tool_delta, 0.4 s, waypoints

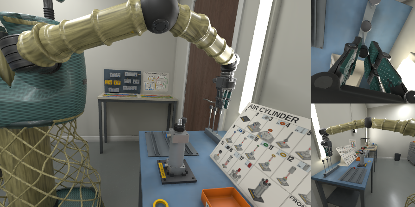R 371 159 752, -1 100 0, 99 1 14, 17. Base. Camera 376, 1 22 97, 100 -6 0

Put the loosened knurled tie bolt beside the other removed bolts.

R499498520500500500493 B500500500
